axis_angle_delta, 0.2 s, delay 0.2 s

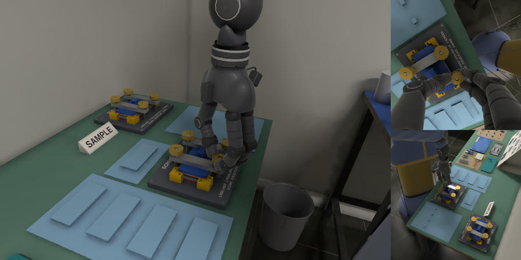R 439 93 872, 0 0 -100, -99 -12 0, 17, tips 0 -21 176, 15 18 178, -15 19 177. Camera 114 341 1157, 75 -44 -50, -49 -87 4

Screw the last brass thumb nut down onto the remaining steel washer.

position: -0.1 -0.1 -0.1; rotation: -0.01 0.00 -1.00 45.7; gripper: 0.2; thumb: 0.0 1.0 -0.4; index: 0.0 -0.8 -0.3; middle: 0.0 -0.8 -0.2
